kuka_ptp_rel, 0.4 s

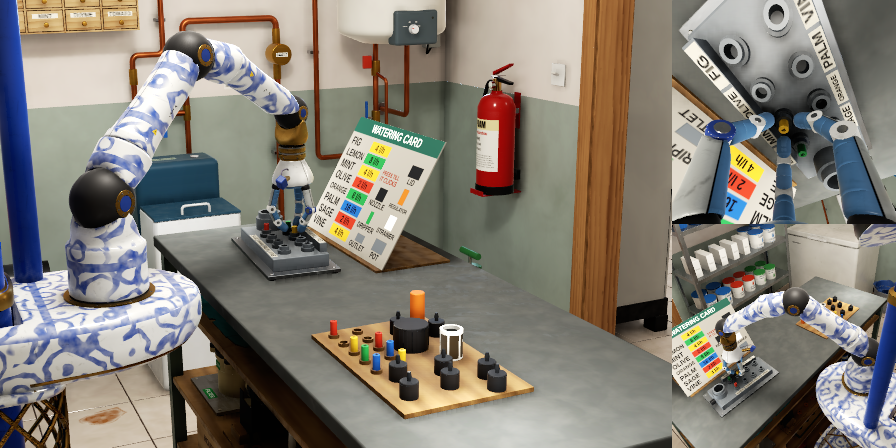R joints -36 42 -7 81 6 58 -86, 525 285 75, 0 1 -100, -40 92 0, 26, tips 0 -21 146, 18 11 146, -18 10 146. Torso joints 540. Base. Camera -233 -1672 620, 39 89 -25, 91 -41 -2

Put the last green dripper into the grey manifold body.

PTP_REL {A1 3.12, A2 -7.11, A3 -0.10, A4 6.30, A5 -0.78, A6 0.79, A7 -3.28}
GRIP(28.3)
